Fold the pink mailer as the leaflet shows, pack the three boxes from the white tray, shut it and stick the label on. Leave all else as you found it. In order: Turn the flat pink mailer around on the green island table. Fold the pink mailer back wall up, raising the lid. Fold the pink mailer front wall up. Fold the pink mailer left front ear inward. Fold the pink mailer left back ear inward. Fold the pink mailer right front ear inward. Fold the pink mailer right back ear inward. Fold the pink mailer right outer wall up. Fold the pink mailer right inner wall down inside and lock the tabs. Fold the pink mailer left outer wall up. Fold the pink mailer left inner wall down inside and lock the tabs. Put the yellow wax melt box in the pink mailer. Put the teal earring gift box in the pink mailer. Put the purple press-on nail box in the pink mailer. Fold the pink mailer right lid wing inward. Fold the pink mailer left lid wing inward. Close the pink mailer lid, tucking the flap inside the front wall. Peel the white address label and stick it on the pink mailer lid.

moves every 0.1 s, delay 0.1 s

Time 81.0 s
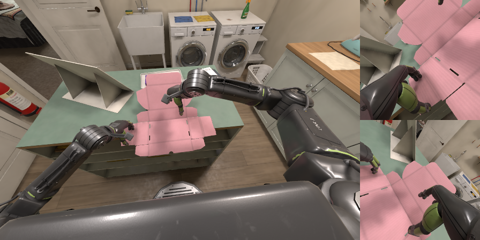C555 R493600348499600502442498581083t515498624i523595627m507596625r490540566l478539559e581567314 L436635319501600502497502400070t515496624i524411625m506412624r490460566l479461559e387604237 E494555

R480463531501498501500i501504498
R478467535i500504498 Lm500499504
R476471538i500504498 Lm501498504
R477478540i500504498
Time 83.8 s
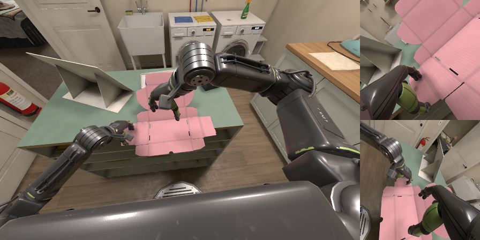C555 R489587313506600497414507550084t515498624i524596626m506596626r490540566l478539559e578559317 L436635319501600502497502400069t515495624i524411625m507411625r490460566l479461559e387604237 E494555

R500502497
hold
R500500502 Lt500499500
hold
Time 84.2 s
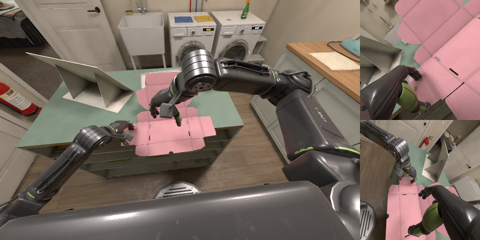C555 R489587312507600496413508550084t515498624i524596626m506596626r490540566l478539559e578559317 L436634319501600502497502400069t515495625i524411625m506411625r490460566l479461559e387604237 E494555

hold
Rt500498501i499503500m500502500r500500503l501499501
Rt500494500i498506500m499505500r499500521l502496511 Lt500499500m501492503
Rt501492500i498506500m498508500r497522548l500507536
Rt501493499i498506499m498508500r495555552l495538547
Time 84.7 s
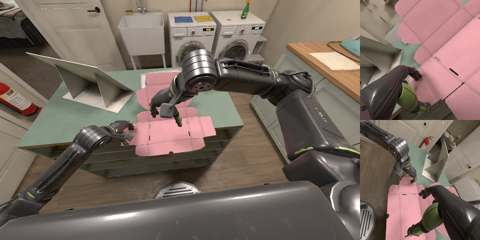C555 R489587312507600496413508550094t515492624i522602625m505601626r489540589l480535573e578559317 L436634319501600502497502400069t515495625i524411625m506411625r490460566l479461559e387604237 E494555

Rr498560534l491564532
Rr500542509l493557509 Lt499500500
Rr502521498l497532494 Lt499500500
Rr501510498l500511494 Lt500500499m500491504
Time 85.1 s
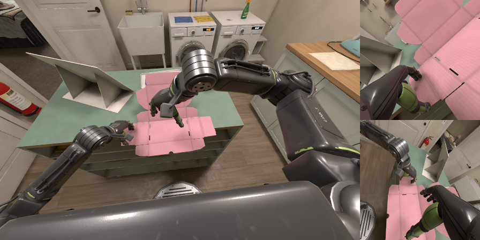C555 R489587312507600496413508550096t515488623i521605624m504606626r488603622l472601604e578559317 L436634319501600502497502400069t515495625i524411625m506411625r490460566l479461559e387604237 E494555

Lt500501500
R498499505t500509501i500492501m500490499r500491500l500496502 Lm500491503
R496497512500502500500m500489499r500489500l500495503
R494493523500504500500t500508501i500493501m500490500r500495500l500495502 L499517497m501490503
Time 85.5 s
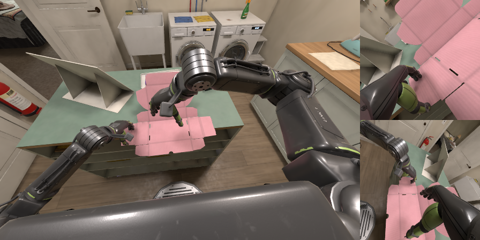C555 R489587314507600496414508550088t516495624i521599625m504598625r488598622l472597606e578559317 L437634319501600503497503400070t515495624i524411625m506411625r490460566l479461559e387605237 E494555

R491489535499507499500t499502500i500499500m500499500r500497500l500498501
R488486544499509499500t500507501i500496501m500499501
R487485549499510499500t500502500i500497500
R488486551500510499500t500505501i500498500m500498500
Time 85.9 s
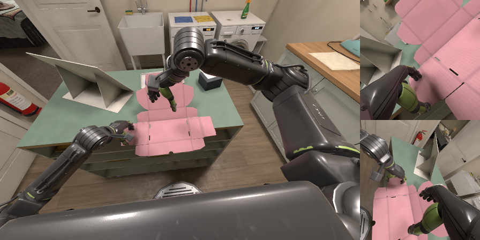C555 R485581331507600494421510561079t515501625i521595626m504595626r488595622l472596607e572555319 L437634319501600502497502400069t515495625i524411625m506411625r490460566l479461559e387604237 E494555

R488489551500510499500t500509501i500496501m500496500e480486504 Le502502501
R488492553500511499500t500499500i500500499m500500499 Lm501489503
R489495554500511500500t500496499m500501500 Lm501489502
R490498553501511500500i500502499
